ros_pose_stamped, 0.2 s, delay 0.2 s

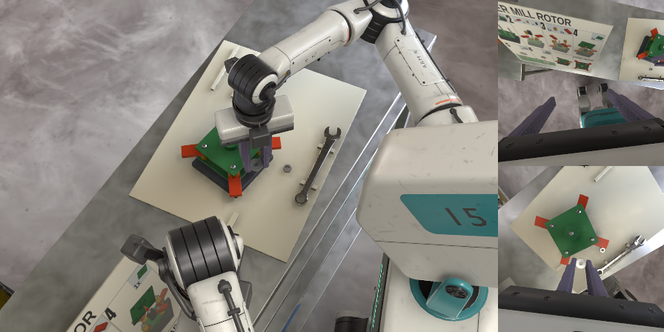R 396 -260 114, 0 1 -100, -88 -48 0, 23. L 353 118 346, 0 0 -100, 0 -100 0, 128. Base. Camera 235 343 1221, 14 -47 -87, -97 -23 -3
right_pose: {position: {x: 0.3959, y: -0.2600, z: 0.1142}, orientation: {x: -0.859, y: 0.511, z: 0.003, w: 0.003}}
right_gripper: {position: 0.0233}
left_pose: {position: {x: 0.3534, y: 0.1181, z: 0.3461}, orientation: {x: 1.000, y: 0.000, z: 0.000, w: 0.001}}
left_gripper: {position: 0.1280}
base: {forward: 0.0000, left: 0.0000, turn_left: 0.000}

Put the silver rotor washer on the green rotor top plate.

right_pose: {position: {x: 0.4513, y: -0.3003, z: 0.1367}, orientation: {x: -0.885, y: 0.466, z: -0.001, w: 0.001}}
right_gripper: {position: 0.0206}
left_pose: {position: {x: 0.3533, y: 0.1180, z: 0.3463}, orientation: {x: 1.000, y: 0.000, z: 0.000, w: 0.001}}
base: {forward: -0.0002, left: 0.0000, turn_left: 0.000}
